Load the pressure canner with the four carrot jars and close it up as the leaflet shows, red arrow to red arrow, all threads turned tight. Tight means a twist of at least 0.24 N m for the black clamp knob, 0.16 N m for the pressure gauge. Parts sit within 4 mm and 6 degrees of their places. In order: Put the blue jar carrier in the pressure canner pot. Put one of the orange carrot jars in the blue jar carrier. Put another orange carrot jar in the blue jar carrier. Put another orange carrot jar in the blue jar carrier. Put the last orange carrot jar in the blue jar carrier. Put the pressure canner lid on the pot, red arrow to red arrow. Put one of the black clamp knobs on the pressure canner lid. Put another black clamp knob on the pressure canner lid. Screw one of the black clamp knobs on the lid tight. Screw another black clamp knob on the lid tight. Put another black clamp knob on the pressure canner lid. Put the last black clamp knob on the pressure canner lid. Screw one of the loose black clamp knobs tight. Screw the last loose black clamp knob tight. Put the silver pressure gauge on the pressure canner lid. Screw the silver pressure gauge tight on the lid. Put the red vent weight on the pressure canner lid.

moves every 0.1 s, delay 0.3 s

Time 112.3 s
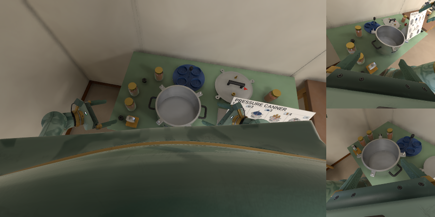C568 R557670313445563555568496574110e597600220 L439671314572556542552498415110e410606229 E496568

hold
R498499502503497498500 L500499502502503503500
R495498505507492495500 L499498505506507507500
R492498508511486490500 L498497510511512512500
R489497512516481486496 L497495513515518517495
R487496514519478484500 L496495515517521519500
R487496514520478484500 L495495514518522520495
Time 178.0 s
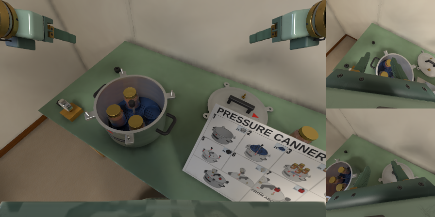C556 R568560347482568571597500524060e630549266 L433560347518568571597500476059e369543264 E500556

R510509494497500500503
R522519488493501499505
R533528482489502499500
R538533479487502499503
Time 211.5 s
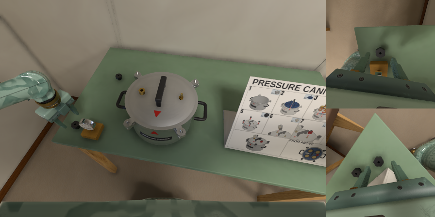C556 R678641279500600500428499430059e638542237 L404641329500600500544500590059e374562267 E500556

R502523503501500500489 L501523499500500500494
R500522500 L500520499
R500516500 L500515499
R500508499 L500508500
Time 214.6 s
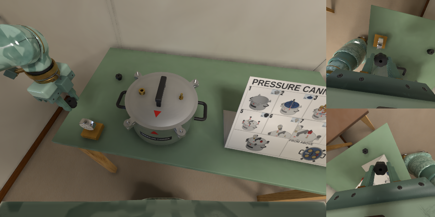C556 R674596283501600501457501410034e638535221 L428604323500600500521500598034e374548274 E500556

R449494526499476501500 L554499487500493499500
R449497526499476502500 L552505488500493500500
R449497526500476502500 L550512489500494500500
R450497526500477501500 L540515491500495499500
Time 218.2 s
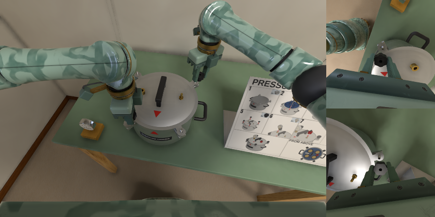C556 R536607356501600499587500549034e583561303 L475607312500600500501500600034e404550300 E500556

hold
R497500504 L494501500
R495502508 L488503500
R494503508501500500500 L487505500
R496504506 L491505500
R499503503 L496503500
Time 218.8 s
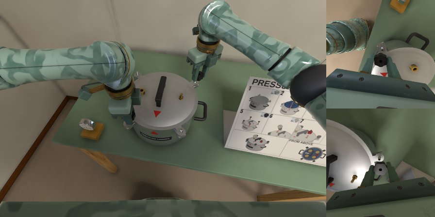C556 R535608358500600499587500549034e581561303 L474607312500600500501500600034e403550300 E500556

hold
hold
hold
R500500499 L499500499
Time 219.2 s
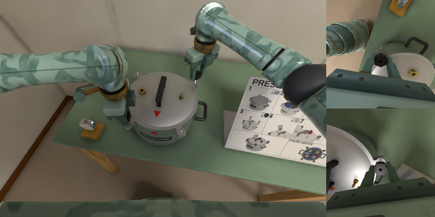C556 R534609360500600500587500549034e578561304 L471609313500600500501500600034e399552297 E500556

R500502499500500501500 L499501499
R500503499 L500503499
R500504500 L500505499
R500505500 L500505499
R500505499 L500505499
R500505499 L500506499500500500500
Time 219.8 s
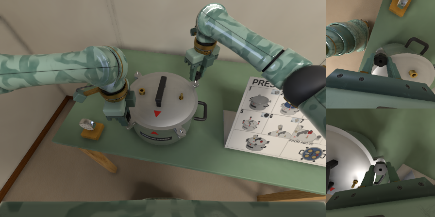C556 R534610360500600500587500549034e579562303 L470610312500600500501500600034e399552297 E500556

R500505499 L500506499
R500504499 L500504499
R500502500
L499501499
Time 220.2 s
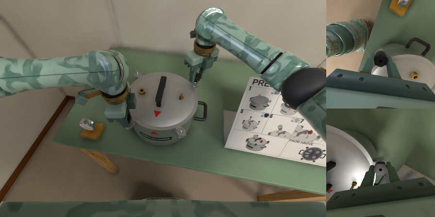C556 R534612360500600500587500549034e578563303 L470612312500600500501500600034e399554297 E500556

hold
hold
R500500500 L500500500500500500500
hold
hold
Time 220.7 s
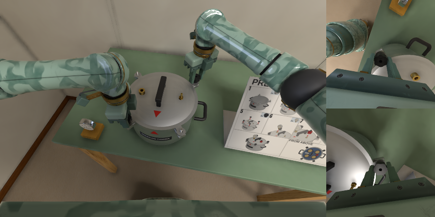C556 R534613360499600500587500549034e578564303 L470613313500600501501499600034e399555297 E500556

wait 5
R500500500500523500505 L500500499500521500505
R500501500500546500500 L499501499500543500500
R500501500500555500500 L499501499500551500500
R500501500500555500500 L499501499500551500500
R501501500500556500500 L499501499500551500500
R501501500500556500500 L499501499500551500500e501513496
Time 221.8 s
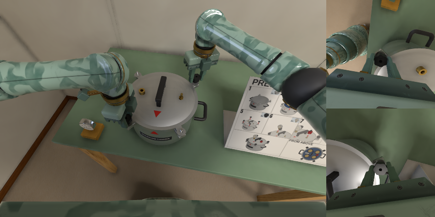C556 R534613360499600500598501518034e578563303 L470613313500600501531499595034e399556296 E500556

R501501500499556500500 L499501499500552500500
R501501500499556500500 L499501499500551500500
R501501500500556500500 L500501499500551500500
R502501500500556499500 L500501499500552500500
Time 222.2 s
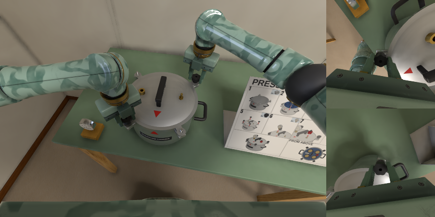C556 R533613360499600500580501440034e579561304 L470613313500600500588499548034e400560295 E500556

R502501499499556499500 L500501499500551500500e502513496
R502501499499557500500 L500500499500552500500
R502501499499556500500 L500500499500552500500
R502501499499556500500 L500500499500552500500
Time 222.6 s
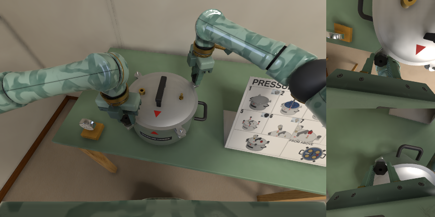C556 R533613360499600500511501401034e580558304 L471613312500600500597500474034e400564294 E500556

R501501499499556500500 L500500499500551500500e503513494
R501501498499556500500 L500500499500551500500
R501501498499556500500 L500500499500551500500
R501501498499556500500 L500500499500548500500
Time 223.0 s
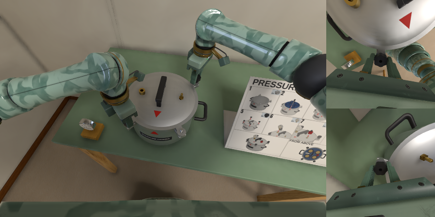C556 R533613360499600501434500425034e581555305 L470613312500600500551500414034e401568292 E500556

R501501498499556500500 L500500499500530500500
R501501498499556500500 L500500499500511500500
R500500498500556500500
R500500498500556500500
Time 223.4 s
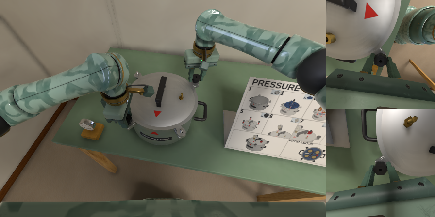C556 R533614360500600501400500498034e581552305 L470614313500600500479500402034e403573290 E500556

R500500498499557500500e500489502
R500500498500555500500
R500500499500548500500
R500500499500539500500
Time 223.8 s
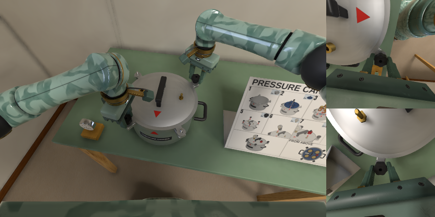C556 R534614360500600500431500572034e581549306 L470614313500600500470500405034e403574290 E500556

R499500499500535500500e497485502
R499500499500522500500e496483502
R499500499500509500500
hold
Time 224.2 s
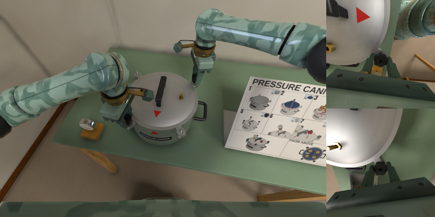C556 R534613360500600500496500600034e581545306 L470613313500600500470500405034e403574290 E500556

hold
R500499499500500500500
hold
hold
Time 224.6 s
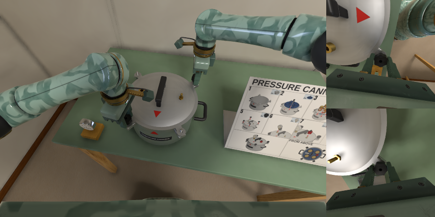C556 R534614360500600500517500599034e580541307 L470613313500600500470500405034e403574290 E500556

hold
R500499500500499500514 L500500499500500500514
hold
R500500499500500500500
R500500499
L500500499
R499500500
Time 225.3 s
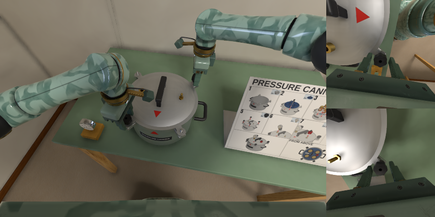C556 R534613360500600500516500599048e580541307 L470614312500600500470500405048e403574290 E500556

R498501500500493500500 L501500499500493500500
R499501500500473500500 L501500499500473500500
R500500500500456500500 L500500500500455500500
R500500499500449500500 L500499500500448500500
R500499499500448501500 L500499499500447500500e497491503
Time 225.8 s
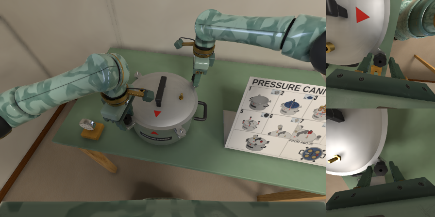C556 R533614360500600500512500599048e579542307 L470614312500600500473500404048e403574290 E500556

R500500499500447500500 L500500499500447500500
R500500500500447500500 L500500500500447500500
R499500500500448500500 L500500500500446500500
R500499500500447500500 L500499499500446500500
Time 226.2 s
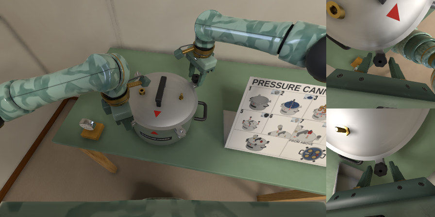C556 R533614360499600500444500583048e580545307 L471614312500600500544500410048e401569292 E500556

R500500499500448500500 L500499499500447500500
R500500499500448500500 L500499500500447500500e499492502
R500500499500447500500 L500499500500446500500
R500499500500448500500 L500500499500447500500
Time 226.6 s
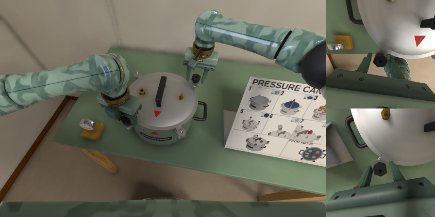C556 R533614360500600500402500519048e580549306 L471614312500600500595500469048e400564294 E500556

R500500500500448500500 L500500499500447500500
R500499500500448500500 L500499500500447500500
R500500499500448500500 L500499500500447500500
R500500499501447500500 L500499499499447500500e500493503
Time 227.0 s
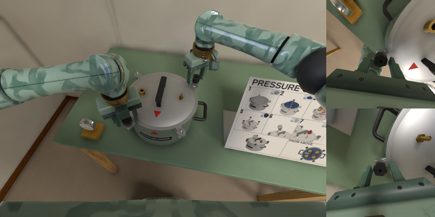C556 R533614360500600500417500444048e580553306 L471614312500600500588499547048e400560295 E500556

R500499499500447500500e501503499 L500499499499446500500
R500499499500447500500 L500500499500446500500
R500499500500447501500 L500499500500446500500
R500500499500448500500 L500500499500447500500
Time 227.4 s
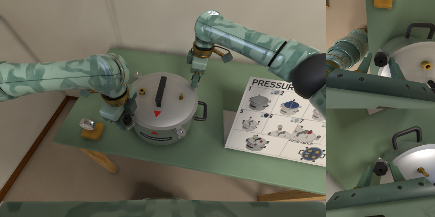C556 R533614360500600500481500402048e580556305 L471614312500600500528500596048e399556296 E500556

R500500500501448500500 L500500500500447500500
R500500500500447500500 L500499500500447500500
R500499499500448500500 L500499499499447500500e502493502
R500500499500448500500 L500499499499447500500
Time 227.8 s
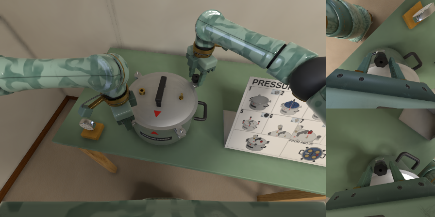C556 R533614360500600500556500417048e580558304 L470614312500600500451500587048e399551297 E500556

R500500500500447500500 L500500500500446500500
R500499500500448500500 L501500500500446500500
R500499499500447501500 L500499499500446500500
R500500499500453501500 L500499499500453500500
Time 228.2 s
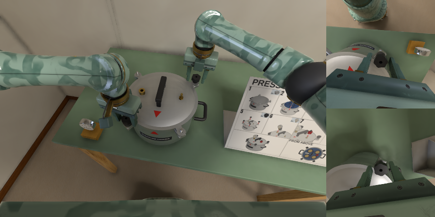C556 R533614360500600500598500482048e579560304 L470614312500600500403500525048e400548298 E500556

R500500500501473500500 L500499499500473500500
L500500500500491500500
hold
R500500499500500500482 L500500499500500500482
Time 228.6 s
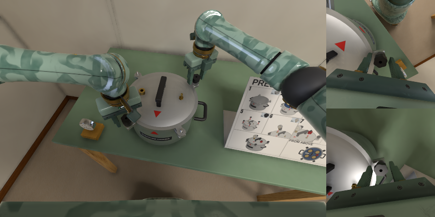C556 R533614360499600499584501554048e578563303 L471614312500600500413500451048e401543299 E500556

L500499499
hold
hold
R500499499500507500494 L500499500501507500500e499505499
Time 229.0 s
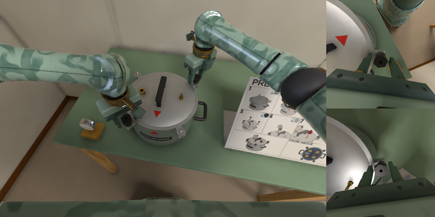C556 R533614360500600500580500560035e578563303 L471614312500600500417500444048e401543299 E500556

R500499499500526500500 L500499500501527500494
R500499499500544500500 L500499500500545499500
R499499499500552500500 L500499500500553499500
R499499499500553500500 L500499500500554500500
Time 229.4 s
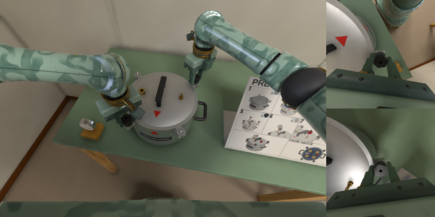C556 R533614360500600500582500557035e578563303 L471614312500600500415500447035e401543299 E500556

R499499499500553500500 L500499500501554500500
R499499499500553500500e503491502 L501499500501554499500
R499499499500553500500 L501499500500554499500
R499499499500553500500 L501499499500554500500
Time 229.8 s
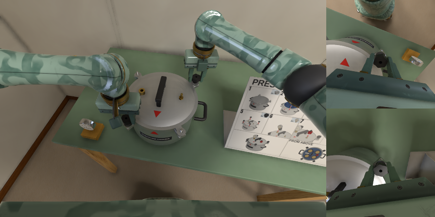C556 R533614360500600500599500490035e579561304 L470614312500600500401500517035e400547299 E500556

R499499499500553500500 L501499499500553500500e500512497
R499499499500554500500 L502499499500554499500
R499499499500554500500 L502499499500555499500
R499499499500553500500 L502499499500555500500
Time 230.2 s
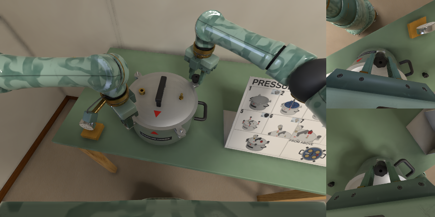C556 R534614360500600500563500423035e580558304 L470614312500600500443500582035e400550298 E500556

R499499499500553500500 L502499498500554500500
R499499500500553500500 L502499498500554499500
R499499500500553500500 L502499498500554499500
R499499500500552500500 L502499497500553500500e501512497
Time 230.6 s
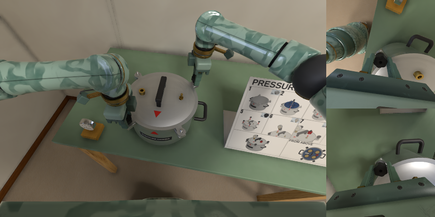C556 R534614360500600500489500401035e580556305 L470614313500600500520500598035e399555296 E500556

R499499500500553500500 L502499497500554500500
R499498500500554500500 L501499497499555500500
R499498500500553500500 L501499497499554500500
R499498500500553500500e499489502 L501499497500554500500
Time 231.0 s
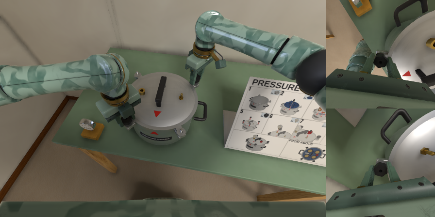C556 R534614360500600500422500437035e581553305 L470614313500600501584500554035e400559295 E500556

R499498500500553500500 L501499497500554500500
R499498500500553500500 L500498497499554500500e502513496
R500498500500554500500 L500498497499555500500
R500498500500553500500 L500498497500554500500
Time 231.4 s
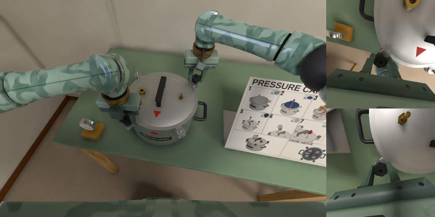C556 R533614360500600500401500511035e581549306 L470614313500600501597500477035e400564294 E500556

R500498500500552499500 L500498497500553500500
R500498500500553499500 L499498497500554500500
R500498500500553500500 L499498498500553500500e504512495
R500498500500546500500 L499498498500547500500
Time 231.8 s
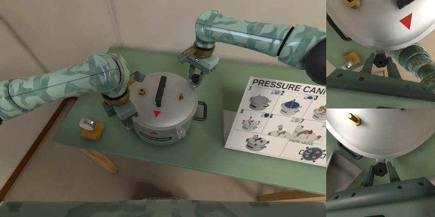C556 R533614360499600500438500578035e581546306 L471614313500600501551500414035e401569292 E500556

R500498500500527499500 L499498498500528500500
hold
hold
L500499499500500500500
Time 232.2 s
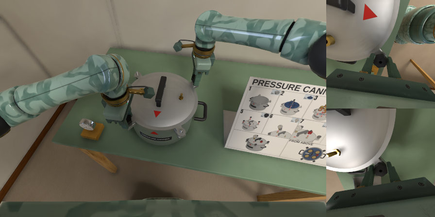C556 R533614360499600500508500600035e580543307 L471614312500600500478501403035e403574290 E500556

hold
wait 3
R500498500500500500513 L499499499500500500513
hold
hold
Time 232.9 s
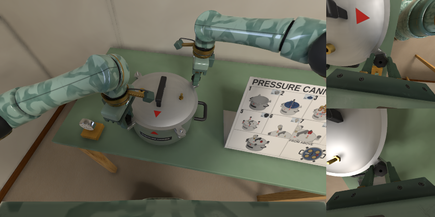C556 R533614360500600500516500599035e580542307 L471614312500600500469501405035e403574290 E500556

hold
R500500499
hold
R500500499500488500500 L500500499500487500500
R500500499500467500500 L500500499500466500500
R501500499500452500500 L500500499500452500500
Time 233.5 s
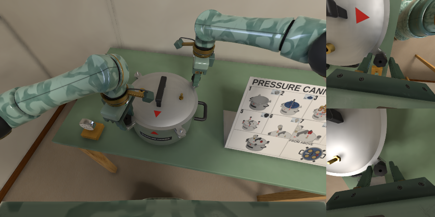C556 R533614360500600500516500599048e579542307 L470614312500600500469500405048e403574290 E500556

R500500500500448500500 L500499500500447500500
R500500499500447500500 L500499500500446500500e498490504
R500499500500447500500 L500499499500446500500
R500499500500447500500 L500499499500446500500
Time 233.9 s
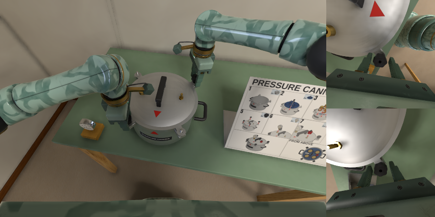C556 R533614360500600500475500597048e580544307 L470614312500600500511500401048e402571291 E500556

R500499499500447500500e501505499 L500499500500446500500
R500500499500447500500 L500500500500447500500
R500500500500447500500 L500500499500446500500
R499500500500447500500 L500499499500446500500e499492502
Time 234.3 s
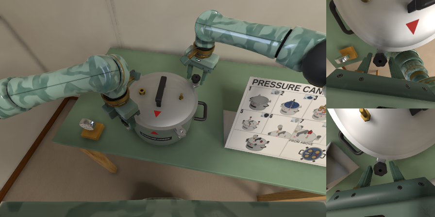C556 R533614360500600500414500550048e580548306 L471614312500600500579500439048e401566293 E500556

R500500499500448500500 L500499500500447500500
R500499499500447500500 L500499500500446500500
R500500499500448500500 L500500499500447500500
R500499500500447500500 L500499499500447500500
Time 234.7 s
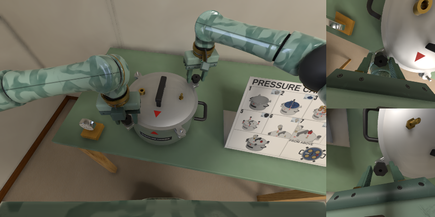C556 R533614360500600500403500474048e580551306 L470614312500600500599500514048e400562295 E500556

R500500499500447500500 L500499500500446499500
R500499499500448500500 L500499500500447499500
R500499500500448500500 L500500499499447500500e500493502
R500500500500447500500 L500499499499447500500
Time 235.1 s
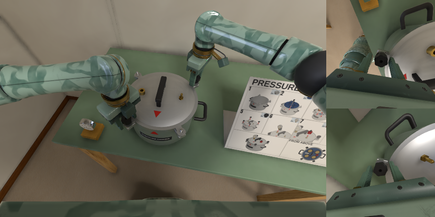C556 R533614360500600500450500413048e580554305 L470614312500600500559500581048e400557296 E500556

R500500500500447501500 L501499499500446500500
R500500499500448501500 L500499500500446500500
R500499499501448500500 L500500500500447500500
R500499500501447500500 L500500500500446500500
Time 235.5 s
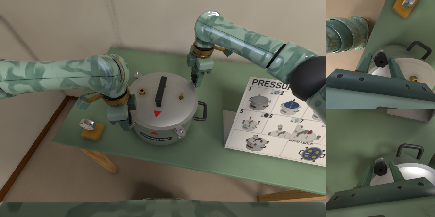C556 R533614360500600500526500404048e579557305 L471614312500600500483500599048e399554297 E500556

R500500500500448500500 L500499499499447500500e501494502
R500500499500448500500e500502500 L500499499499447500500
R500499499500448500500 L500500499500447500500
R500499500500447500500 L500499500500447500500
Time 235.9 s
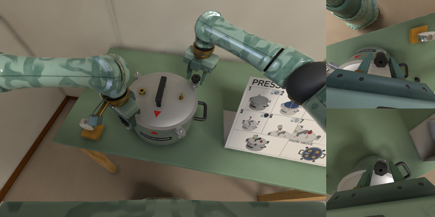C556 R533614360499600500587501450048e579560304 L471614312500600501417500556048e400549298 E500556

R500500499500448500500 L500499499500447500500
R500500499500460501500 L500499500500459500500
R500499500500479501500 L500499500500479500500
R500499500 L500500499
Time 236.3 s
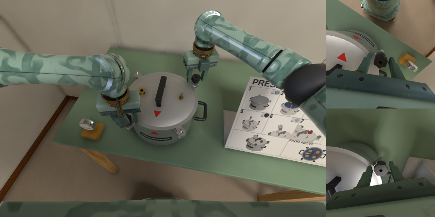C556 R533614360500600500596500527048e578561304 L471614312500600500402500480048e400545299 E500556

hold
R500500499501501500482 L500500499500501500482
hold
R500499499500500500500 L500499499500500500500
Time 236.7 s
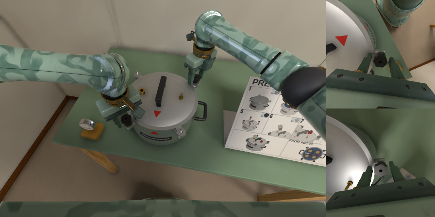C556 R533614360499600499580501560048e578563303 L471614312500600500417500445048e401543299 E500556

hold
R499499499500512500500 L500499499500512500494
R499499499500533500495 L500499499500533500500
R500499499500547500500 L500499499500548499500
